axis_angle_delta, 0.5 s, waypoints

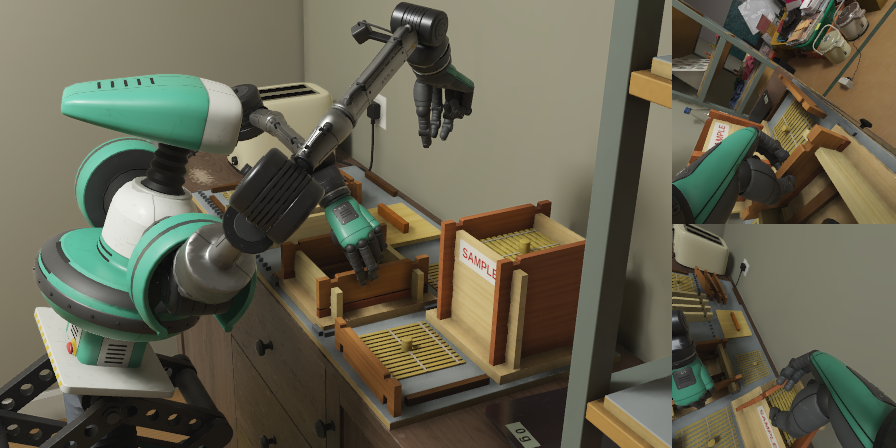R 497 -248 379, -1 0 -100, 82 57 0, 31, tips 15 24 124, 24 70 125, 6 69 125, -10 40 66, -21 39 59. L 429 -144 98, 33 -4 -94, 6 100 -3, 7, tips 15 -35 124, 23 -58 126, 5 -58 125, -10 -40 66, -21 -39 60. Base. Camera -234 -1419 842, 39 82 -41, 90 -43 0

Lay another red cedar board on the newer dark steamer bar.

right position: 0.0 0.0 0.0; gripper: 3.1; thumb: 0.0 0.0 0.0; index: 0.0 0.0 0.0; middle: 0.0 0.0 0.0; ring: 0.0 0.0 -0.1; little: 0.0 0.0 0.0
left position: 0.0 0.0 -0.2; rotation: -0.29 -0.92 -0.26 0.1; gripper: 1.0; thumb: 0.0 0.2 0.0; index: 0.0 -0.2 0.0; middle: 0.0 -0.2 0.0; ring: 0.0 -0.1 0.0; little: 0.0 0.0 0.0
base: 0.0 0.0 0.0
